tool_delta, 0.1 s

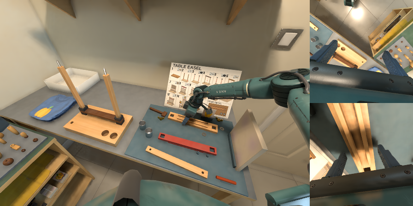R 187 539 478, -19 98 8, -38 0 -92, 76. L -341 167 122, 0 100 0, -99 0 -17, 110. Base. Camera 576, 0 66 75, 100 0 0

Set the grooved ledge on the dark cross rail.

R502500513500500500500 B500500500
